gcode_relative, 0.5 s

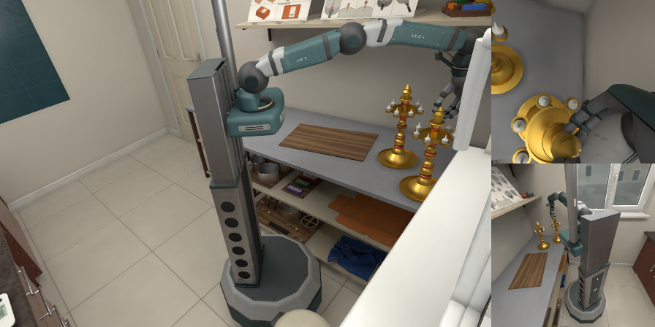R 704 27 354, -59 -15 -80, 77 20 -61, 30, tips 14 24 124, 22 70 125, 4 69 125. Base. Camera 244 -1036 865, -21 82 -53, 98 15 -15

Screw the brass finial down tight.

G91 G1 X-1.0 Y-4.6 Z-1.3 A-0.1 B-0.3 C-62.2 S15.1
